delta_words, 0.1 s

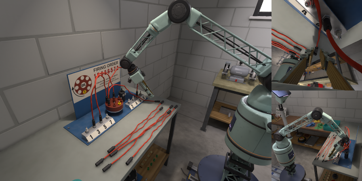R 136 583 1042, 59 81 -1, 1 0 100, 27. Base. Camera 661, 1 47 88, 100 -2 0

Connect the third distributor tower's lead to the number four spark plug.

R right 22 down 9 near 1 tipleft 1 B500500500
